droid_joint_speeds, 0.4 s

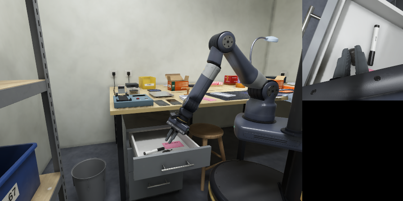R joints -40 54 96 -78 1 -149, 475 339 115, 40 30 -86, 91 -13 39, 11. Torso joints 307. Camera 177 1036 505, 49 -84 -22, -87 -50 -1

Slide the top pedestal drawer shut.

[-0.53, -0.05, -0.08, 0.28, 0.83, -0.35, 1.00, 0.000]
